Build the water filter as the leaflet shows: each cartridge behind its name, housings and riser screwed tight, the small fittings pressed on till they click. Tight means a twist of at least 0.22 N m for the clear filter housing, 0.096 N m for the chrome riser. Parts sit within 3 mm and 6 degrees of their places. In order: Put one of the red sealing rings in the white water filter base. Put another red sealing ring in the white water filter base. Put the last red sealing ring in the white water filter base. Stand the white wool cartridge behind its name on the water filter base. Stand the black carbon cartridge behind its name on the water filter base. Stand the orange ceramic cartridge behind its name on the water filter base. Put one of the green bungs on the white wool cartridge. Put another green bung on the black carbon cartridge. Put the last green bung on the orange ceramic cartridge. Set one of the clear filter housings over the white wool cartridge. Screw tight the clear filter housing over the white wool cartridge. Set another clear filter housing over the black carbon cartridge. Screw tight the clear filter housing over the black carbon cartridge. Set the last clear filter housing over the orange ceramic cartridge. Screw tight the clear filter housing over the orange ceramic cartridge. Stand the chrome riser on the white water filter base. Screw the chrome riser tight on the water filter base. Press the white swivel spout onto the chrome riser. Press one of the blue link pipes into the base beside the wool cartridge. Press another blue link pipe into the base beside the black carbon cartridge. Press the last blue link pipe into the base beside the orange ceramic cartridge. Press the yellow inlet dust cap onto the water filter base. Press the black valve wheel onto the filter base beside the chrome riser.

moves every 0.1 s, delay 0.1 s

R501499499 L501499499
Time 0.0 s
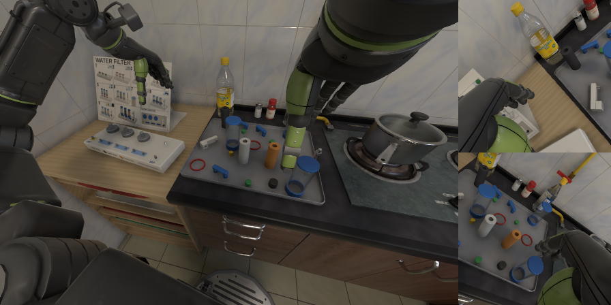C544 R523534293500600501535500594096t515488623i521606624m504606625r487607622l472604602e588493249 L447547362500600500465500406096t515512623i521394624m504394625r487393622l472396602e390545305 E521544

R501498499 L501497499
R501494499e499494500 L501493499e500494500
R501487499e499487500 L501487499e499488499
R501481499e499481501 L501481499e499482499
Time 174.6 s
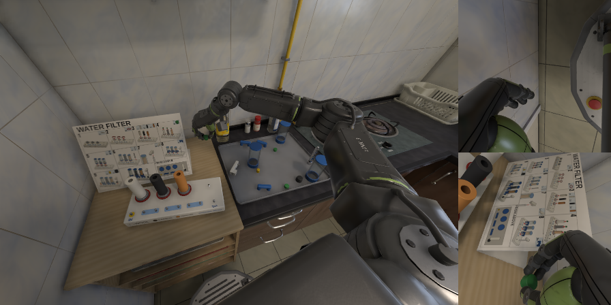C545 R475599371502597526400500507014t516532624i523560626m506562625r490543556l478541551e567557333 L439740204553561441570429489096t515512623i521394624m504394625r487393622l472396602e407622221 E475545

R453499467501498500500
R454499467501497501500
R454498468500497501500
R454499468500498500500
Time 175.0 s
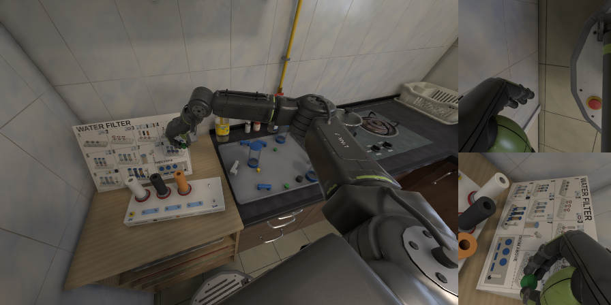C545 R454599358501596526400500503014t516532624i523560626m506562625r490543556l478541551e552555336 L439740204553561441570429489096t515512623i521394624m504394625r487393622l472396602e407622221 E475545

R454499468501498500500e455496496
R454499468501497501500e455497494
R454499468e455499491
R455502468500498501500e454500487
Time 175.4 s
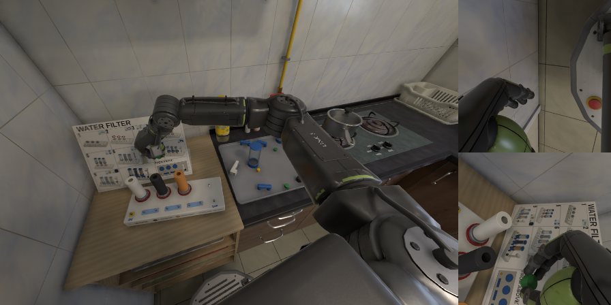C545 R431599343500596526400500499014t516532624i523560626m506562625r490543556l478541551e528554333 L439740204553561441570429489096t515512623i521394624m504394625r487393622l472396602e407622221 E475545

R458508470
R464513474501498500500
R475516482
R487517490500499501500
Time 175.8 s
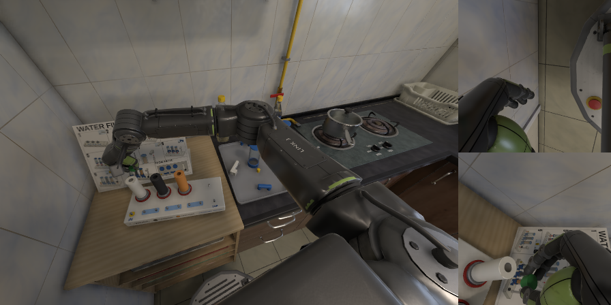C545 R414603331500596526400501496014t516532624i523560626m506562625r490543556l478541551e512556327 L439740205553561441570429489096t515512623i521394624m504394625r487393622l472396602e407622221 E475545

R497511496500499501500
Rt500513496
hold
R501499499
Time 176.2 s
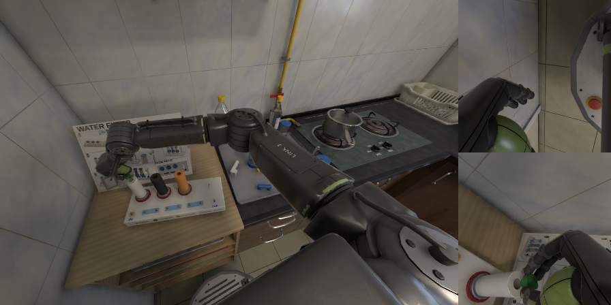C545 R411607330499596526400500496014t515532624i523560626m506562625r490543556l478541551e511558327 L439740204553561441570429489096t515512623i521394624m504394625r487393622l472396602e407622221 E475545

hold
hold
R502500500499500500500
R502500500498500500500
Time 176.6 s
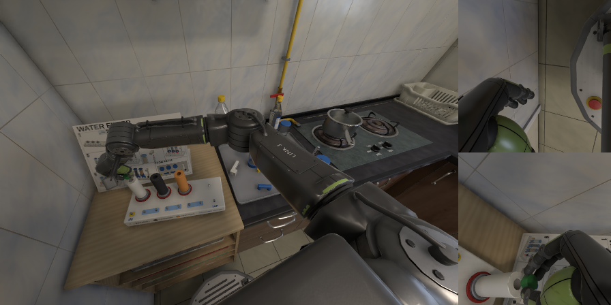C545 R411608330499596526400500496014t515532624i523560626m506562625r490543556l478541551e511558327 L439740205553561441570429489096t515512623i521394624m504394625r487393622l472396602e407622221 E475545

R502500500498500501500
R501500500498500501500
R501500500498500500500
R502500499498500500500
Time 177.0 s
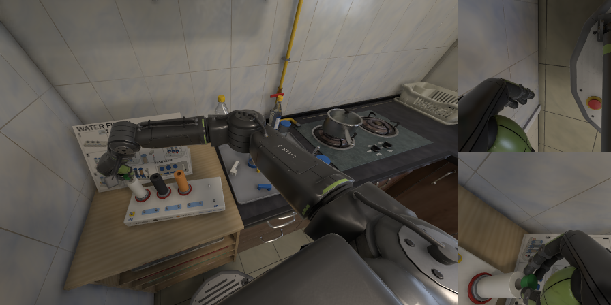C545 R411608330498597523400499496014t515532624i523560626m506562625r490543556l478541551e511559327 L439740204553561441570429489096t515512623i521394624m504394625r487393622l472396602e407622221 E475545

R502501499498500500500
R502502499
R501502500499500500500
R501503500499500500500
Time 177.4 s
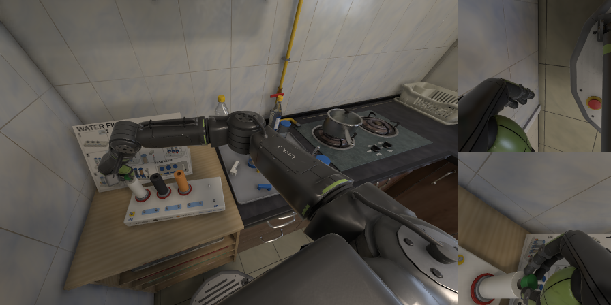C545 R412609330498598521400499496014t515532624i523560626m506562625r490543556l478541551e511560327 L439740204553561441570429489096t515512623i521394624m504394625r487393622l472396602e407622221 E475545

R501503499
R502504499
R502504499
R502504500
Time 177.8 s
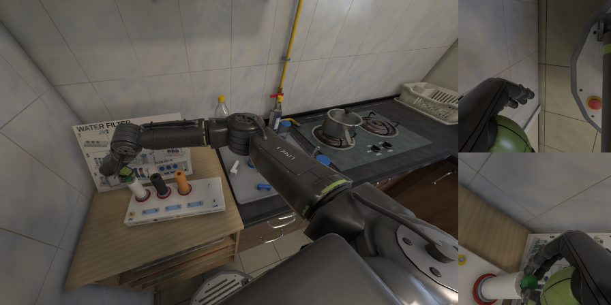C545 R412611330499598520400500496014t515532624i523560625m506562625r490543556l478541551e511562327 L439740204553561441570429489096t515512623i521394624m504394625r487393622l472396602e407622221 E475545

R501504500
hold
R502499499
Rt503513497
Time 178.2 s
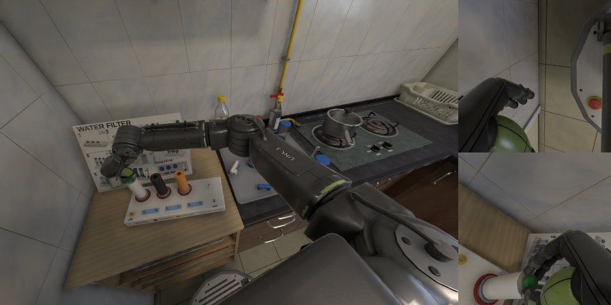C545 R411612330498598520400499496014t515532624i523559625m506562625r490543556l478541551e511562327 L439740205553561441570429489096t515512623i521394624m504394625r487393622l472396602e407622221 E475545

hold
hold
hold
hold
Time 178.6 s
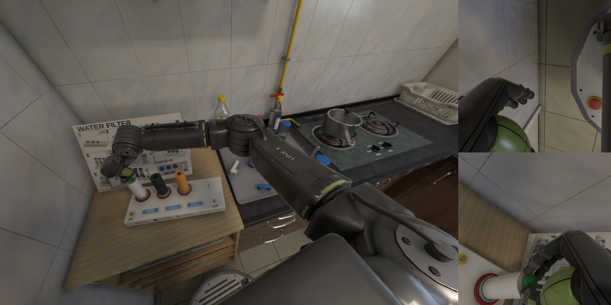C545 R411612330498598520400499496014t515532624i523560625m506562625r490543556l478541551e511562326 L439740205553561441570429489096t515512623i521394624m504394625r487393622l472396602e407622221 E475545

R501498499t501511497i499494498m500495498
R501497500t500504499i500498499m500498499
Rt500499500i500501500m500501500
R502497499t500497500i500503500m500503500
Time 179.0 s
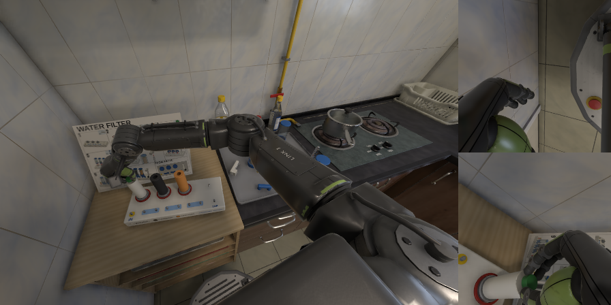C545 R411612330499598520400500496016t515530625i524560625m506562625r490543556l478541551e511562326 L439740204553561441570429489096t515512623i521394624m504394625r487393622l472396602e407622221 E475545

R502495499t500495500i500505500m500505500
R501494499t500492500i500510500m500509500r500499502l501498502
Rt500494500m500506500r500498506l501498505
R501498499t500497500i500505500r500499504l500498505
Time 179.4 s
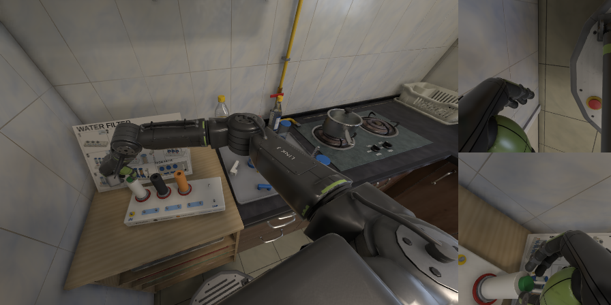C545 R411610330499598520400499496032t515523625i524570626m506571625r490542559l479540553e511561327 L439740205553561441570429489096t515512623i521394624m504394625r487393622l472396602e407622221 E475545

Rr500497504
R502498500r500498504l500500502
R502497500t500497500i500503500m500504501
R504490500l501500502
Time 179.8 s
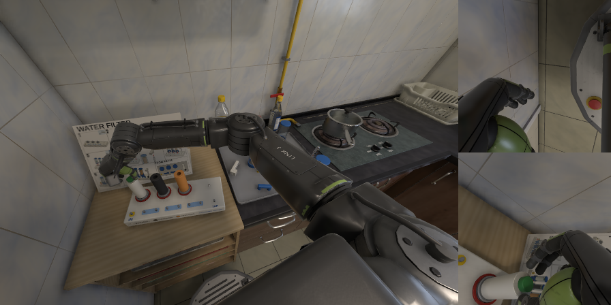C545 R411610330499598520400499496035t515522625i524572625m506572625r490539564l478539557e511561327 L439740204553561441570429489096t515512623i521394624m504394625r487393622l472396602e407622221 E475545

R507482500499500500500r500501501
R518482502499499500500i500501500r500501501l500500502
R531486503499498500500r500501501
R544492504498498500500l500500501
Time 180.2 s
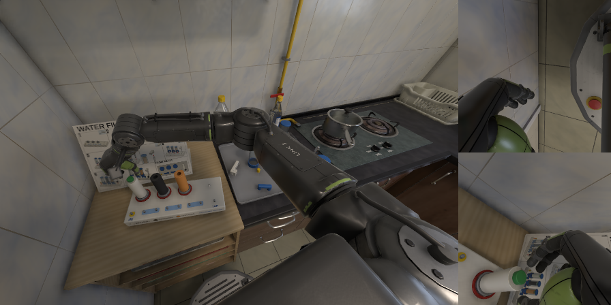C545 R419604331498598519400499494040t515520625i524574626m506575626r490540565l478539559e519559330 L439740205553561441570429489096t515512623i521394624m504394625r487393622l472396602e407622221 E475545

R551496505e547500515
R555500506498499500500e552499513
R556502506498498500500
R555504505498498499500
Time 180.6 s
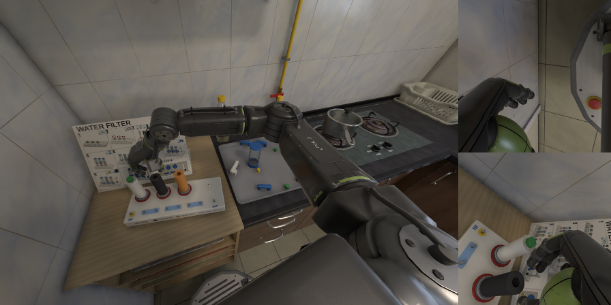C545 R441603333497598517400498492040t515520625i524574626m506575626r490540566l478539560e540558335 L439740204553561441570429489096t515512623i521394624m504394625r487393622l472396602e406621221 E475545

R554502505498498499500
R555503506497498499500
R555503506497498499500
R555504506497498499500e554500489
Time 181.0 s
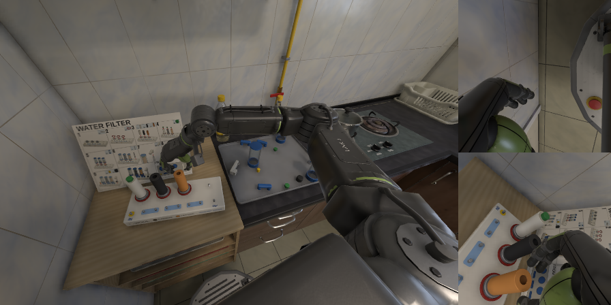C545 R464604335497599515401499489040t515520625i524574626m506575626r490540566l478539560e563560334 L439740204553561441570429489096t515512623i521394624m504394625r487393622l472396602e406621221 E475545

R556504506497497499500
R555503506
R554503505498498500500
R554502505497497500500
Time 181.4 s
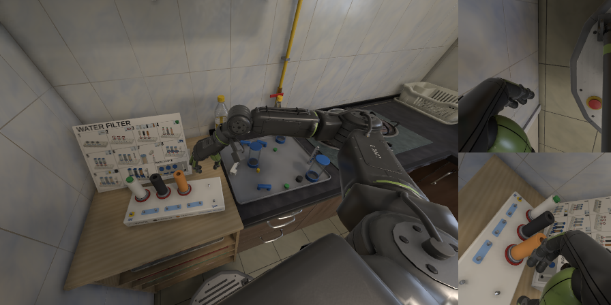C545 R487607337497599512401499486040t515520625i524574626m506575626r490540566l478539560e585561326 L439740204553561441570429489096t515512623i521394624m504394625r487393622l472396602e406622221 E475545

R554503506497497499500
R554503507498498499500
R554503506498498499500
R554503505498498499500
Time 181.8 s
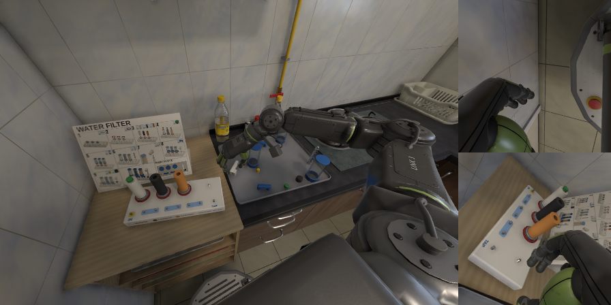C545 R510608340497600509402499482040t515520625i524574626m506575626r490540566l478539560e602560313 L438740205553561441570429489096t515512623i521394624m504394625r487393622l472396602e406622221 E475545

R555503505498498499500
R554502506498497499500
R553503506498497499500
R553506505498498499500
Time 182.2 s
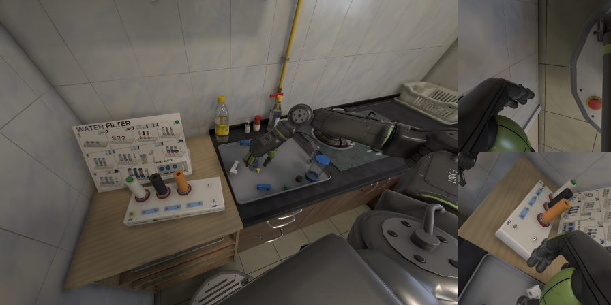C545 R534610342498600506402499478040t515520625i524574626m506575626r490540566l478539560e613557300 L438740205553561441570430489096t515512623i521394624m504394625r487393622l472396602e406622221 E475545

R552509505498498499500
R550516505498497499500
R547524504498497499500
R540533503498497499500
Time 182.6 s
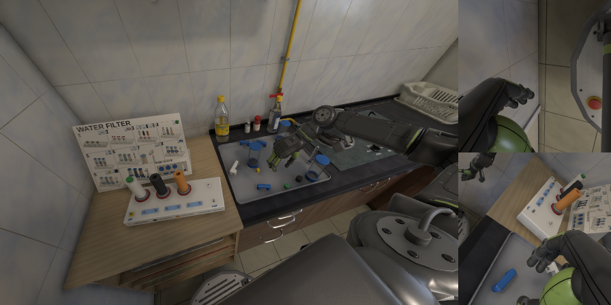C545 R555617344498600503403499475040t515520625i524574626m506575626r490540566l478539560e618555293 L438740205553561441570430489096t515512623i521394624m504394625r487393622l472396602e406622221 E475545

R532540503498498498500
R522545502498498498500
R514544501499498499500
R507538499
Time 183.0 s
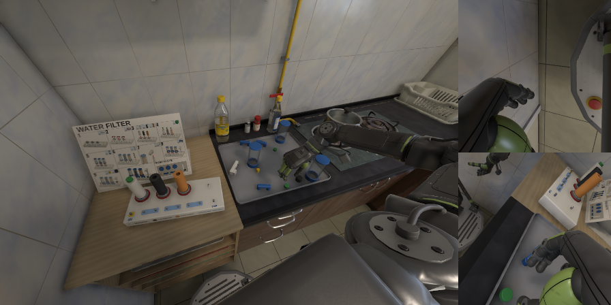C545 R566635345499600500404499471040t515520625i524574626m506575626r490540566l478539560e616558295 L438740205553561441570430489096t515512623i521394624m504394625r487393622l472396602e406622221 E475545

R503529499500499499500
R500515499
R499504499
hold
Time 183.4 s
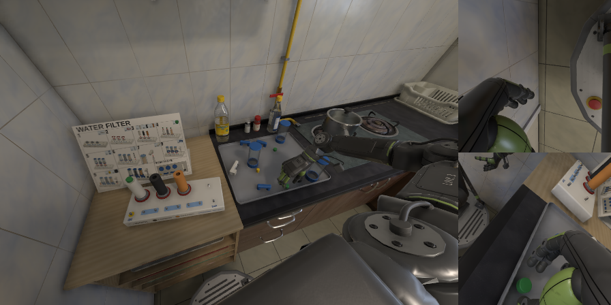C545 R567643345500600499404500471040t515520625i524574626m506575626r490540566l478539560e614560298 L438740205553561441570430489096t515512623i521394624m504394625r487393622l472396602e406622221 E475545

hold
R498503500
R497509501501500500500
R498512501
R499511500
